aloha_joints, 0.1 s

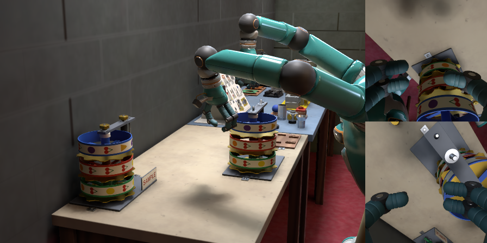R joints 146 41 -82 74 118 -100 -75, 508 5 278, 1 2 -100, -79 62 0, 41, tips 0 -30 130, 12 28 131, -12 28 131. L joints 143 87 -105 85 -53 96 -7, 505 329 203, -14 -22 -96, 84 -55 0, 41, tips 0 29 130, 12 -28 131, -12 -28 131. Torso joints 365. Base. Camera 82 1750 597, 35 -90 -24, -93 -36 -1
[2.488, 1.515, -1.824, 1.482, -0.923, 1.673, -0.129, 0.32, 0.000, 0.029, 0.130, 0.012, -0.028, 0.131, -0.012, -0.028, 0.131, 2.551, 0.717, -1.437, 1.286, 2.067, -1.742, -1.315, 0.32, 0.000, -0.030, 0.130, 0.012, 0.028, 0.131, -0.012, 0.028, 0.131, 0.365, 0.000, 0.000, 0.000]

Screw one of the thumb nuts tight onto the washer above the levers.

[2.485, 1.514, -1.826, 1.483, -0.923, 1.670, -0.130, 0.32, 0.000, 0.030, 0.130, 0.012, -0.029, 0.131, -0.012, -0.029, 0.131, 2.491, 0.850, -1.436, 1.397, 2.034, -1.733, -1.435, 0.32, 0.000, -0.030, 0.130, 0.012, 0.028, 0.130, -0.012, 0.028, 0.130, 0.367, 0.000, 0.000, 0.000]
